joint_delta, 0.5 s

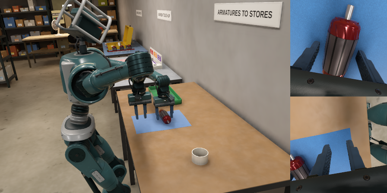R joints 122 45 -125 142 -86 66 0, 276 -165 96, 1 -1 -100, -100 0 -1, 30. L joints 76 4 -87 84 -105 89 -9, 423 -64 25, 1 -1 -100, -100 -1 -1, 70. Torso joints 419. Base. Camera 131 -1278 633, 14 92 -36, 98 -18 -6

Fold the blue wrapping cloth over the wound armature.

R501500501500501500500500 L523507518520522525509500 B500500500
